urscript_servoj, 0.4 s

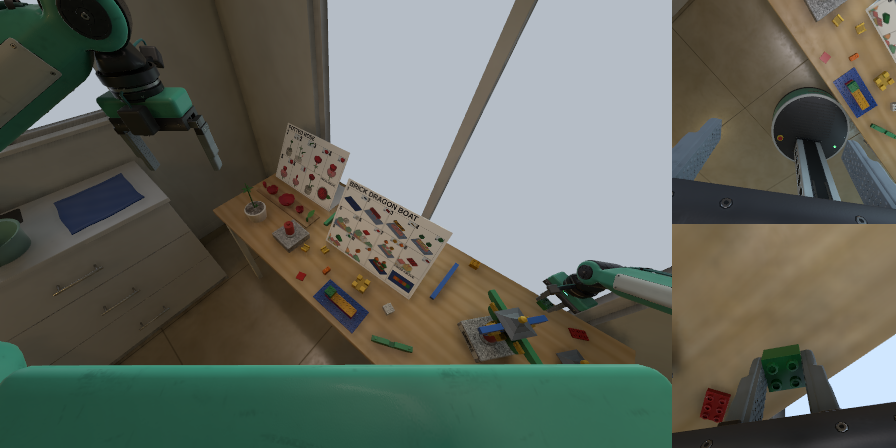R joints 55 78 -101 69 101 -45 -120, 408 -715 70, 0 0 -100, 95 31 0, 31. L joints 94 55 -65 113 104 -115 62, 491 284 578, 0 0 -100, 0 -100 0, 110. Torso joints 792. Base. Camera 132 -2 828, 64 0 -77, 0 -100 0
servoj([0.9541, 1.3600, -1.7620, 1.2098, 1.7638, -0.7843, -2.1031]) # right
rq_move(184) # right
servoj([1.6407, 0.9682, -1.1312, 1.9782, 1.8210, -2.0058, 1.0747]) # left
rq_move(0) # left
set_torso([0.792])
set_base([0.000, 0.000, 0.0000])

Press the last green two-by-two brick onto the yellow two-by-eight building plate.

servoj([1.0736, 1.5355, -1.6544, 1.4153, 1.6498, -0.9948, -2.0205]) # right
rq_move(255) # right
servoj([1.6405, 0.9678, -1.1314, 1.9771, 1.8204, -2.0057, 1.0739]) # left
set_base([0.000, 0.000, 0.0003])
